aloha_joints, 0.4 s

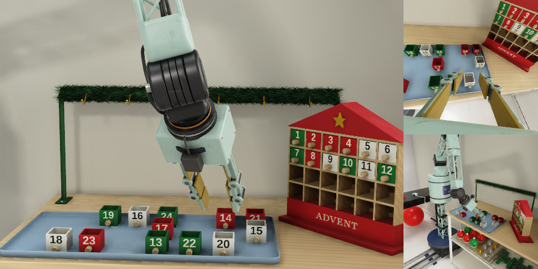R joints 27 61 102 64 47 21, 782 -130 131, 19 64 -74, 96 -27 2, 54. Torso joints 341. Base. Camera 796 -1362 448, -4 99 -15, 100 4 1
[0.468, 1.073, 1.780, 1.117, 0.825, 0.360, 0.31, 0.341, 0.000, 0.000, 0.000]

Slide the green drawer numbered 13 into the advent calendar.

[0.523, 1.092, 1.826, 0.914, 0.854, 0.264, 0.31, 0.341, 0.000, 0.000, 0.000]
